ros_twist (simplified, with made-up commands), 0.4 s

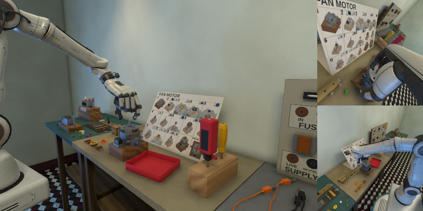R 570 -107 157, 3 -4 -100, 10 -99 5, 43, tips 22 21 175, 22 108 171, 9 62 106, -14 58 94, -30 55 85. Base. Camera -80 -742 366, 81 56 -17, 57 -82 -1

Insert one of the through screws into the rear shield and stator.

twist: {linear: {x: 0.054, y: 0.065, z: -0.034}, angular: {x: -0.05, y: 0.16, z: 0.37}}
gripper: {position: 0.024}
thumb: {thumb_x: 0.003, thumb_y: 0.024, thumb_z: -0.038}
index: {index_x: 0.005, index_y: -0.038, index_z: -0.018}
middle: {middle_x: 0.000, middle_y: 0.000, middle_z: 0.000}
ring: {ring_x: 0.000, ring_y: 0.000, ring_z: 0.000}
little: {little_x: 0.000, little_y: 0.000, little_z: 0.000}
cmd_vel: {linear: {x: 0.000, y: 0.000}, angular: {z: 0.000}}
